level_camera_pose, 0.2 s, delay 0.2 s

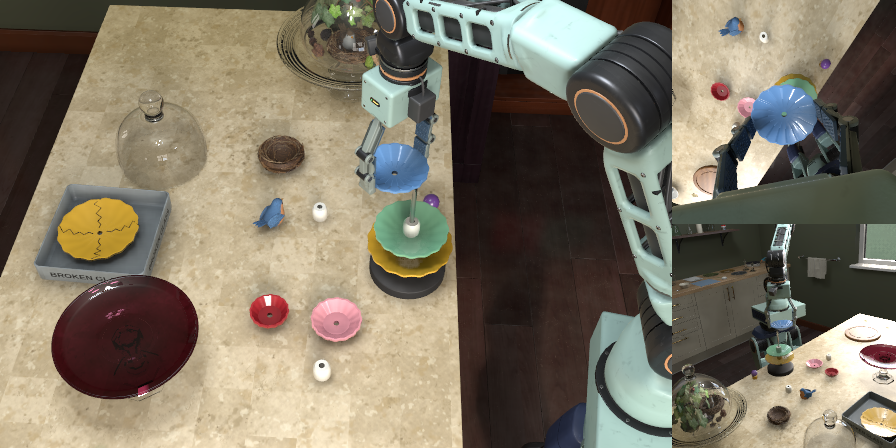R 84 888 862, -1 100 1, 77 0 64, 96. Base. Camera 1143, 0 77 64, 100 0 0
R521722465499600501577500564096 B500500500

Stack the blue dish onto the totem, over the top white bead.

R529723465500600501576500564091
